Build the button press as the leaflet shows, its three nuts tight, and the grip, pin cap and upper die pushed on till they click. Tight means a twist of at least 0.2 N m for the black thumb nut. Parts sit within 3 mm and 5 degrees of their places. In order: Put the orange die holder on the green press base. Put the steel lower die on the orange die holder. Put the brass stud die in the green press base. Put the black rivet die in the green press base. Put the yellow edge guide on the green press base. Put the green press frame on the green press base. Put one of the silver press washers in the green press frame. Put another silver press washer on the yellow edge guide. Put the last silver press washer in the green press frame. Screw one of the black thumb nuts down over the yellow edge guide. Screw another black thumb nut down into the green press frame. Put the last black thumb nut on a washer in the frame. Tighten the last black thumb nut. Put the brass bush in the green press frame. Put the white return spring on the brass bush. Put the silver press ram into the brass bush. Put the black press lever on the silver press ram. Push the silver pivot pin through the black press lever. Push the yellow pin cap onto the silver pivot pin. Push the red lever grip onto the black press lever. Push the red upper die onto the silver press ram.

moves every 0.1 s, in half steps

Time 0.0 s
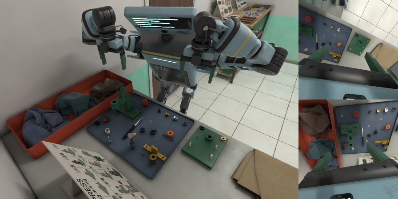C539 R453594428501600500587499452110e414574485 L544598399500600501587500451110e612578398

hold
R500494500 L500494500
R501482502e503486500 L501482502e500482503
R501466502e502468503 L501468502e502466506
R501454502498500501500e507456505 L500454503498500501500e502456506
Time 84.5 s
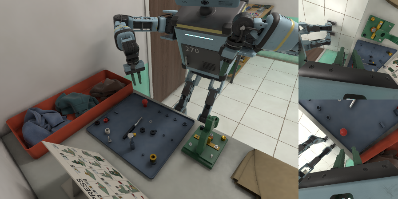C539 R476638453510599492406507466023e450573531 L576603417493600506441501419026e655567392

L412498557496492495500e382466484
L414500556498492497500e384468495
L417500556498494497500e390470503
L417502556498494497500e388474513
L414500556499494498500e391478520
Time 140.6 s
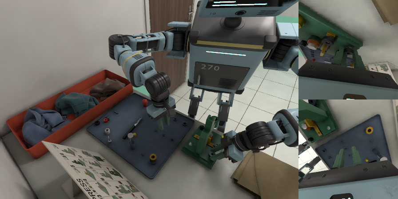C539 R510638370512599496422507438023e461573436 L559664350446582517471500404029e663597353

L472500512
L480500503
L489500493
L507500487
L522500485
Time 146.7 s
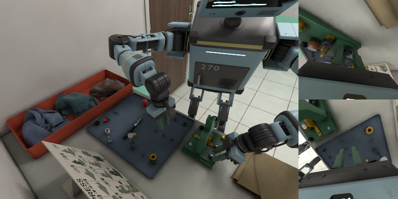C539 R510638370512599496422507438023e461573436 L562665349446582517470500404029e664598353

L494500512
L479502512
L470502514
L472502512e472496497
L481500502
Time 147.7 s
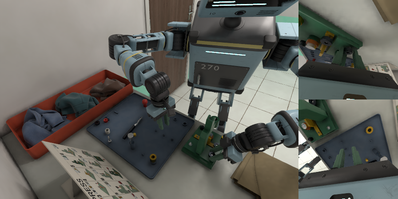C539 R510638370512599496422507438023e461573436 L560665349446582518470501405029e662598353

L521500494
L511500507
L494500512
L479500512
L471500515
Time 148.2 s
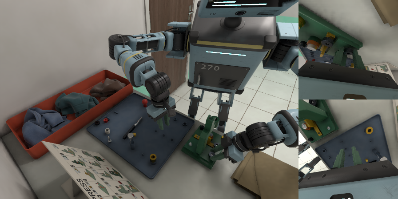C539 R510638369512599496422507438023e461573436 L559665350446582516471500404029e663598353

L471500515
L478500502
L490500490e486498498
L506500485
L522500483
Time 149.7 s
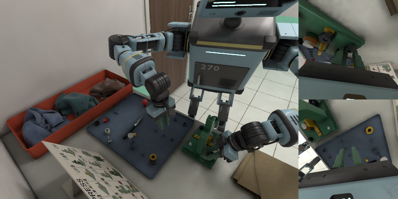C539 R510638370512599496422507438023e461573436 L556665351446582517471500404029e659597352

L506500485
L520500484
L531500481
L528500483
L521500494
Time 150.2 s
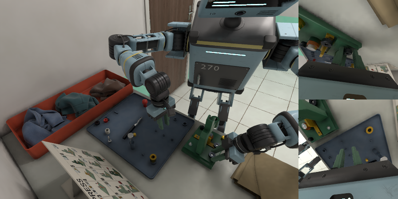C539 R510638370512599496422507438023e461573436 L561665349446582518470501405029e663598353

L511500507
L494500512
L479500512
L471500515
L473500514e472496497
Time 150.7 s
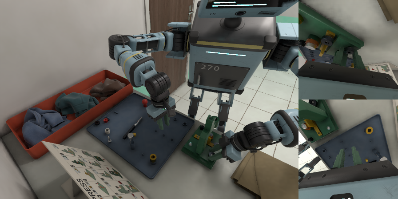C539 R510638370512599496422507438023e461573436 L558665351446582516471500404029e662598353

L480500501
L488500492
L506502485
L522500483
L529500479
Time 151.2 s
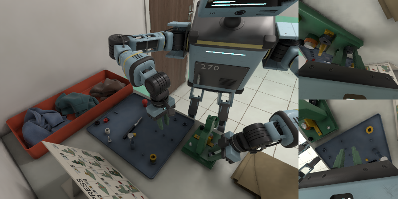C539 R510638370512599496422507438023e461573436 L558665350446582518470501405030e661598353

L529500482
L523500494
L515500506
L496500514
L479500512
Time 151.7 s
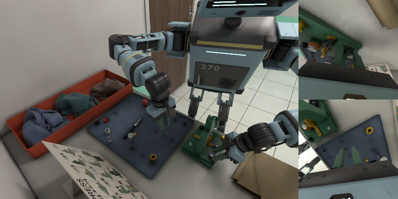C539 R510638369512599496422507438023e461573436 L561665350446582516471500404029e665598353

L470500514e471494495
L470500514
L477500503
L487500490
L508500484
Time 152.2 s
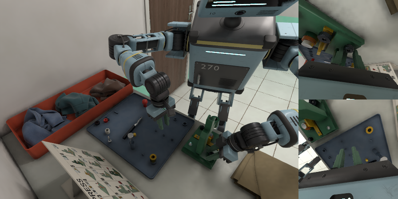C539 R510638370512599496422507438023e461573436 L556665350446582518470501405029e659598352

L523500484
L531500481
L530500483
L523500494
L515498506
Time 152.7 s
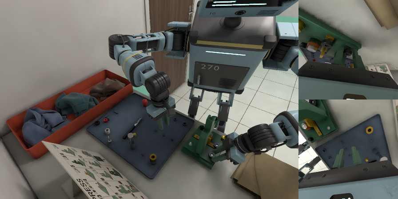C539 R510638370512599496422507438023e461573436 L562666349446582517471500404029e664598353

L507498509
hold
hold
hold
L489500509
L477500513
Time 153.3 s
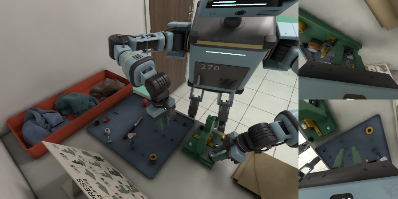C539 R510638370512599496422507438023e461573436 L562665350446582516471500404029e665598353

L468500515e471496495
L470500514
L477500503
L488500492
L508500484
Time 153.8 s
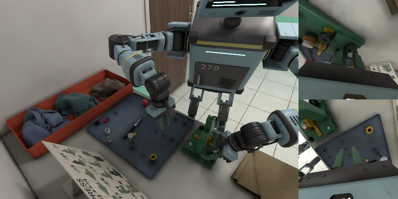C539 R510638370512599496422507438023e461573436 L555665350446582517470500404029e659598352

L523500484
L529500482
L532500482
L523500494
L512498506500500500507
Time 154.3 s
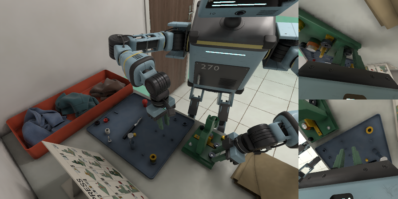C539 R510638370512599496422507438023e461573436 L562666349446582517471500404029e664598353

L496500508500500500500
L486500501500496500500
L486500498500482500500e492486496
L496500498500464500500e503482498
L501500502500454500500e512506503
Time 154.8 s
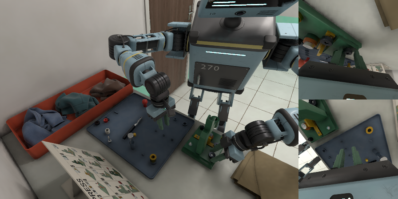C539 R510638370512599496422507438023e461573436 L560666349444582509484500401036e664596353

L501500502500450500500e515536509
L500502500500446500500e511558514
L499500498500450500500e504558515
L499500498500456500463
L500500500498474501500
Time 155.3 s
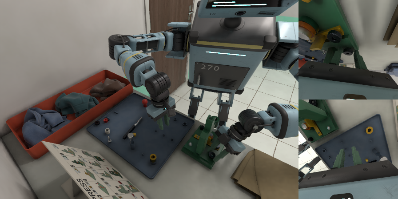C539 R510638370512599496422507438023e461573436 L560665349446583483530500405036e666608356

L500500500
L500500500500498500500
hold
hold
L500500500500516500500
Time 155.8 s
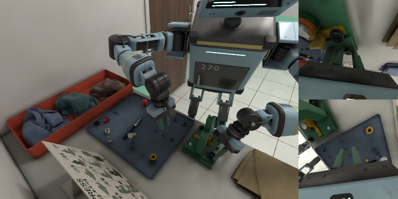C539 R510638370512599496422507438023e461573436 L560665350447582480534500406025e665609356

L500500500502530499500
L500500500502536499500
L500500500500536500500
L502500499500536500500
L502500499500534500500
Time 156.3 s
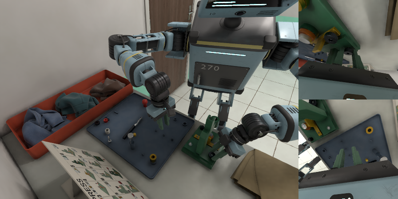C539 R510638370512599496422507438023e461573436 L560665350443582498505501400025e667605355

L500500500500488500500
hold
hold
hold
hold
L500500500500504500500
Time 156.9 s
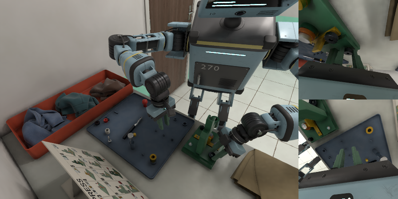C539 R510638370512599496422507438023e461573436 L560665350444582494511500401025e667605355

L500500500500508500500
hold
hold
L500500500500504500515
hold
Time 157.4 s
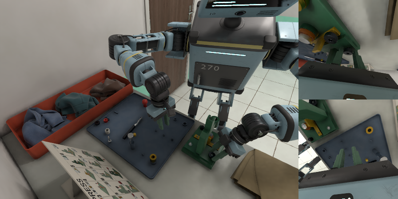C539 R510638370512599496422507438023e461573436 L560665349443582495509500400037e667605355

hold
hold
R498500501500502500511
R490504503498508501500 L506492501
R478506507495518504500 L511484501
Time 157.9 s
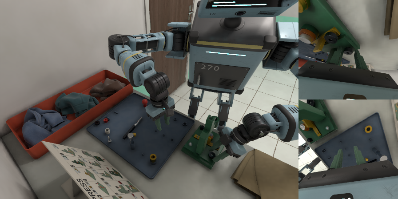C539 R508638370511599494419506442034e460573437 L561664350443582496508500400040e667604355

R460512514495532507500 L522472503
R447516520492544509500 L538462506
R439518523490550510500 L559456507
R436518526490554510500 L576454509
R433520525489556512500 L584454509
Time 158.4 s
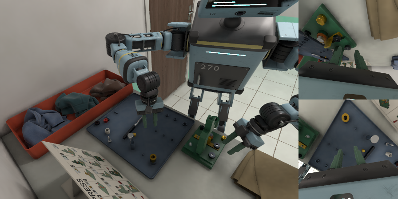C539 R492643376497599484402495483034e455575448 L576653351443582496508500400040e681598358

R432520526489556512500e485504545 L583460508
R432520526490556510500 L562470507
R430520528492556512500 L539482504
R432520526492554512500 L520492502
R434518527489554512500
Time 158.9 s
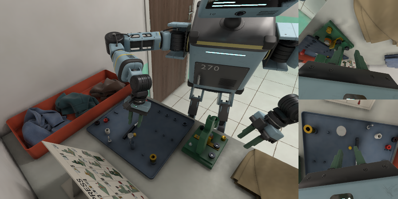C539 R473648383477596481408485537034e451578459 L588647353443582496508500400040e696594364

R436518528489552512500
R436518528490552510500e496506521
R436518528490554510500
R434518530492556512500
R434518532492554512500
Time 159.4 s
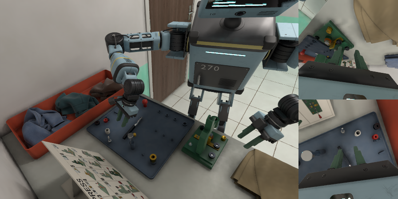C539 R455653391460591489441483579034e450581465 L588647353443582496508500400040e696594364

R432518531489554512500
R435518531489554512500
R437518530490554510500e500504500
R438518531490554510500
R438516531492554512500
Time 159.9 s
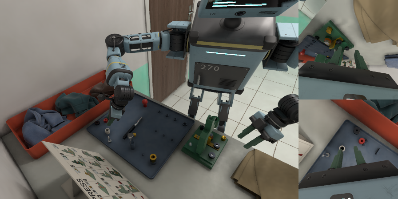C539 R437659399449586505490488599034e450583467 L588647353443582496508500400040e695594364

R438518534492554512500
R438518531489556512500
R440518530489554512500
R445518531490550510500
R459512522493536508500
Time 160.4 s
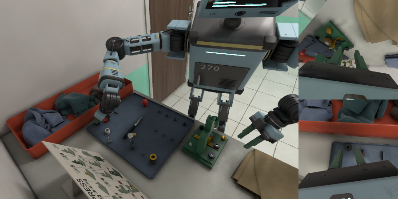C539 R420664408448582524540499592034e450587465 L588647353444582496508500400040e695594364

R474506513497522505500
R489504506 L500500500
R498502501500502500500
hold
hold
R499504498
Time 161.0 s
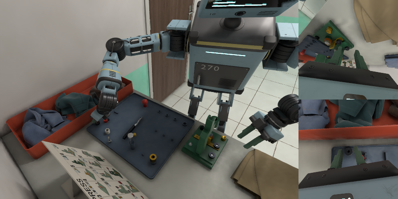C539 R418664409448581526546500589034e450588465 L588647353444582496508500400040e695594364

R500508497
R500516497500502500500e503498490
R499522498499502498500
R499524498
R500524500
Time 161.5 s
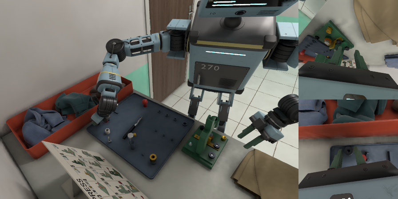C539 R418669408449582527547500588034e451589462 L588647353444582496508500400040e695594364

R502516499
R500510500
R500506500
hold
R500500500
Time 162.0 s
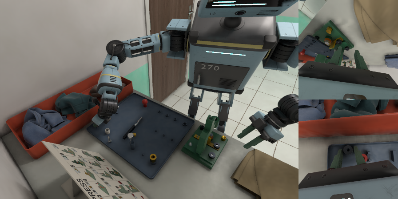C539 R418672408449582526547500588034e451590461 L588647353444582496508500400040e695594364

R500500500500500500466
hold
hold
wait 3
R500490500
R500482500
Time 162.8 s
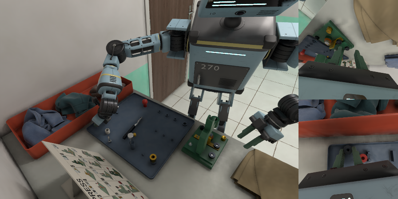C539 R418671408449582526547500588025e451590462 L588647353444582496508500400040e695594364

R506472498500494500500
R515468493500486500500
R530474483500470500500
R545484477501456502500
R553490470501448502500
